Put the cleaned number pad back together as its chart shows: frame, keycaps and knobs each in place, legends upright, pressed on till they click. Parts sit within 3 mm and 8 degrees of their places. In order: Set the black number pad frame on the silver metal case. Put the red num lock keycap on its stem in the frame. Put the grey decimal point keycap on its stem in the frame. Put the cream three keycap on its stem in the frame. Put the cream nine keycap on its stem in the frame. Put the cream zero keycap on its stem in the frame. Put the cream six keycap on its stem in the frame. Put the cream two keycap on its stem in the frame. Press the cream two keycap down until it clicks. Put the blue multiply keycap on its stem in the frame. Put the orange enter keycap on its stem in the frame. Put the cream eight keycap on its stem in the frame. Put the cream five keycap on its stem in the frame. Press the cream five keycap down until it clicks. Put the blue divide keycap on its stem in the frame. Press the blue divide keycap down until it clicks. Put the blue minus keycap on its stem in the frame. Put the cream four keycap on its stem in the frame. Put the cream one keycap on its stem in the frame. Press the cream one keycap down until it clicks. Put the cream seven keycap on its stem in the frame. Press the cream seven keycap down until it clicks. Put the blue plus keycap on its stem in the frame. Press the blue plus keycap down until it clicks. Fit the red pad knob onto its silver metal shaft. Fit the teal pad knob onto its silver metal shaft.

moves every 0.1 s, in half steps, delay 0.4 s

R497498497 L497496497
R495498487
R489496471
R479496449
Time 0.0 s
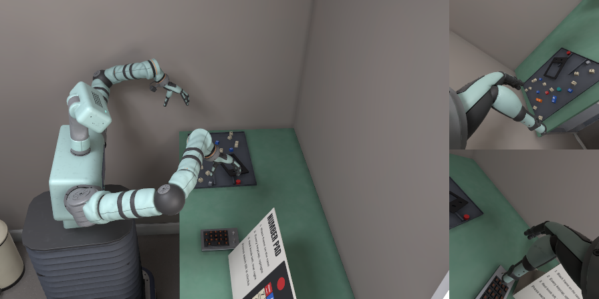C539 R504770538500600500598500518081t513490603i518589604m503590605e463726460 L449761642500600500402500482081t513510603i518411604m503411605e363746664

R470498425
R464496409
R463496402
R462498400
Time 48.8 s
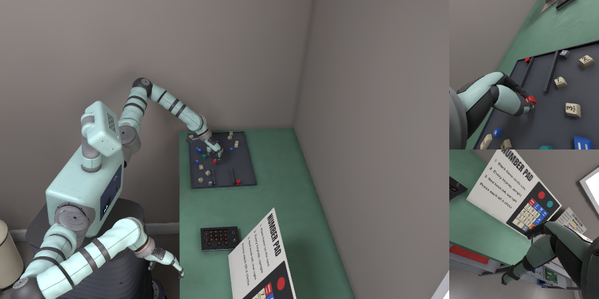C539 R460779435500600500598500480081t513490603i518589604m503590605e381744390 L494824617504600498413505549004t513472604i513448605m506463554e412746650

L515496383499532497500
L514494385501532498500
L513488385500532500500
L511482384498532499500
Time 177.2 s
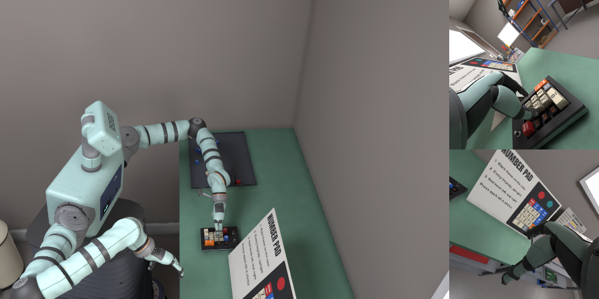C539 R460779435500600500598500480081t513490603i518589604m503590605e381743390 L500821509502597477491523597019t513484605i513442606m505464557e473769608

Lm500500502
L496498499
L493500496500498500500
L491500495
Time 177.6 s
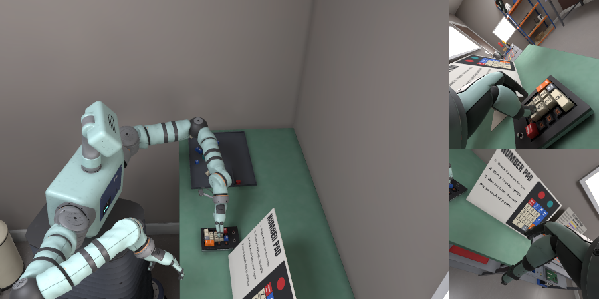C539 R460779435500600500598500480081t513490603i518589604m503590605e381743390 L500820508502598480490520598012t513478604i513444605m505463560e474767607

L490502497
L494506500
L496510501
L497512501
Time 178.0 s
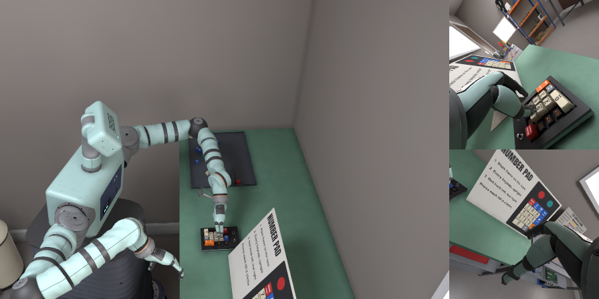C539 R460779434500600500598500480081t513490603i518589604m503590605e381743390 L500821508502598480490520597012t513478604i513443605m505463562e474767606

L498518499
L500520500t499501501
L500518500500500500500t499502501
Lt499503502
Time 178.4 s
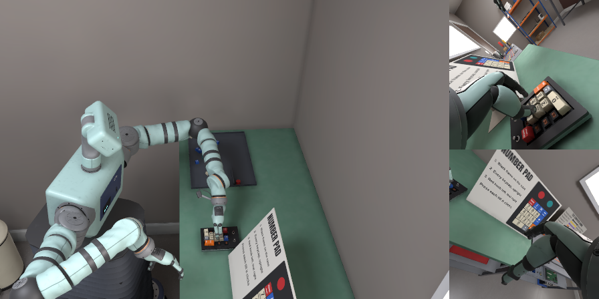C539 R460779434500600500598500480081t513490603i518589604m503590605e381743390 L499822507502598480489520597011t513477604i513443605m505463562e474768606

Lt499505502
L499518496
Lt499507502
L499512497t499514502i500494500
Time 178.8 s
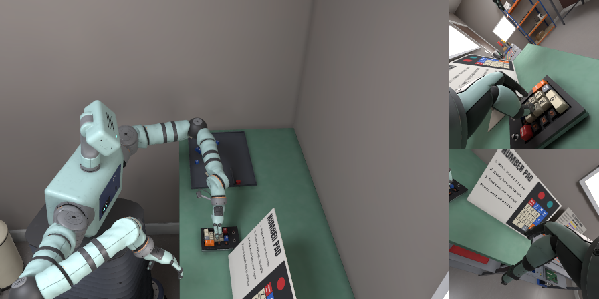C539 R460779435500600500598500480081t513490603i518589604m503590605e381744390 L499823508502598481489519598008t513474603i513443605m505463562e474768606

L501502498t500516501
L500490500t500518501
L497478501t499517501
L491476514498504499500t499512500
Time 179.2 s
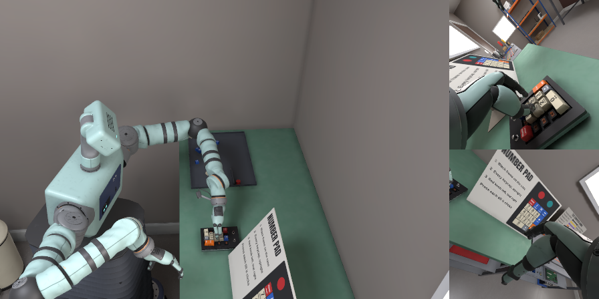C539 R460779435500600500598500480081t513490603i518589604m503590605e381744390 L499823507502598481489519598009t513474604i513443605m505463562e474768605

L484488533500512500500t500498500
L475500559502522501500t501492499
L468502589503534499500
L464502608503542499500
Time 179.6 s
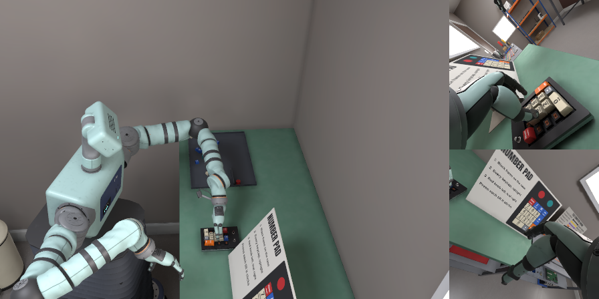C539 R461779434499600500598501480081t513490603i518589604m503590605e381744390 L499821507502598481489519598027t513490605i513438605m505463562e474767606

L463500618502548501500
L464498623504550501500
L469498622504550501500
L473498621504550501500
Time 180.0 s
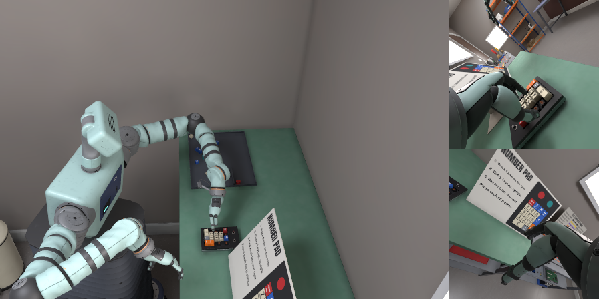C539 R460779434500600500598500480081t513490603i518589604m503590605e381743390 L494820519500598482506518598024t513487604i513437605m505463562e469767616

L477498623506550500500
L483498624506550500500
L488498622504548499500
L489498622504548499500
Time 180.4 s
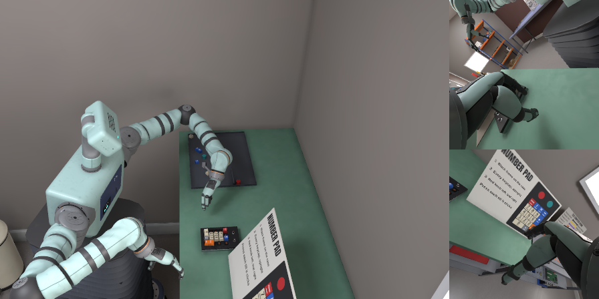C539 R460779435500600500598500480081t513490603i518589604m503590605e381743390 L487820546495599484541516590022t513485604i513437605m505463562e459766630

L493498624506550500500
L498498623504550499500
L502498622504550499500
L507496621505550497500
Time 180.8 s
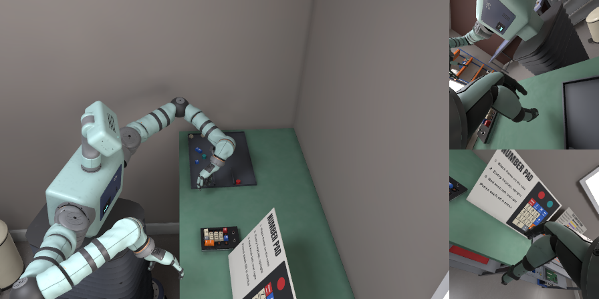C539 R460779435500600500598500480081t513490603i518589604m503590605e381743390 L483820574492599489571514569022t513485604i513437605m505463562e451761637

L510496622505548497500
L514498624505548497500
L519498623503550497500
L523496622504550495500
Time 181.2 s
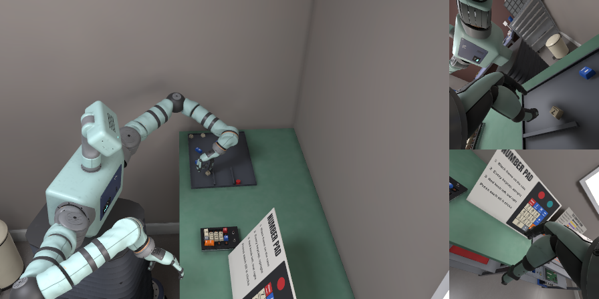C539 R460779435500600500598500480081t513490603i518589604m503590605e381743390 L483820601490599494592511538022t513485604i513437605m505463562e447757639

L525496621504548495500
L529498616503546497500
L530500608505544497500
L526500585505536497500
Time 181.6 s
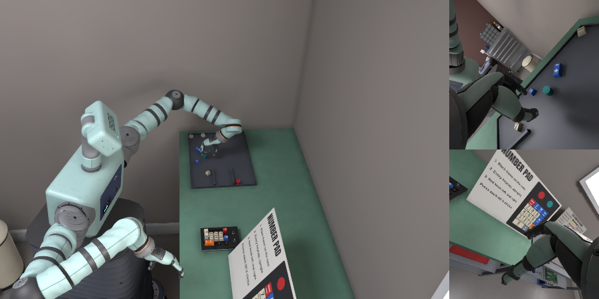C539 R460779435500600500598500480081t513490603i518589604m503590605e381743390 L486820629491600497600509503022t513485604i513437605m505463562e447754639

L518498558503524497500
L509498532503514497500
L502496513
hold
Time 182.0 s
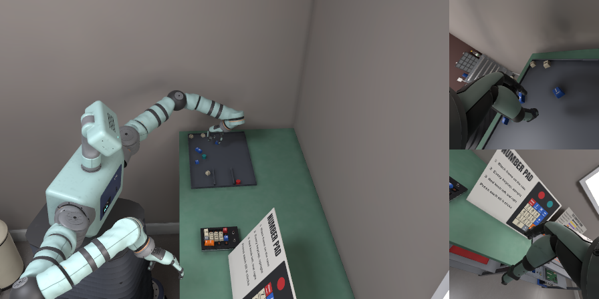C539 R460779435500600500598500480081t513490603i518589604m503590605e381743390 L492821654493600500595507469022t513485604i513437605m505463562e449754637

hold
hold
L498518499t500497500i500504500
L500538500
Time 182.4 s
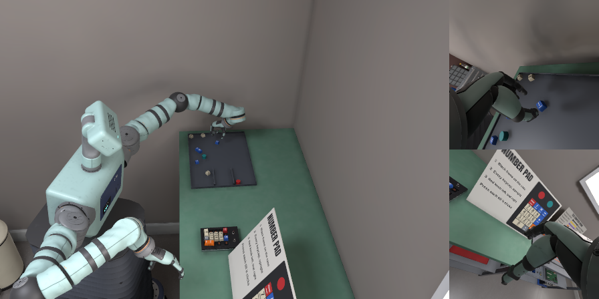C539 R460779435500600500598500480081t513490603i518589604m503590605e381743390 L495821662494600502591506458022t513485604i513437605m505463562e451755636

L500538500t500497500
L498526499t499497500i499504500
L498512499t499497500
L498504499t500497500i500504500
